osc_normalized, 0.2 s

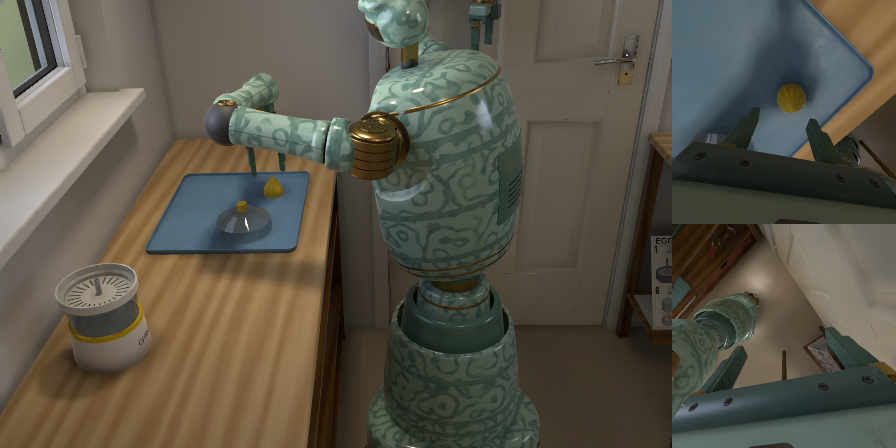R 114 -503 1104, 0 0 -100, 0 -100 0, 110. L 508 32 885, -1 1 -100, -68 -74 0, 65. Base. Camera -457 1405 1651, 43 -76 -49, -88 -47 -5

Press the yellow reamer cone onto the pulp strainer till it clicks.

[0.000, 0.000, 0.000, 0.000, 0.000, 0.000, -1.00, 0.011, -0.070, -0.014, 0.000, 0.000, 0.000, -0.19, 0.000, 0.000, 0.000]
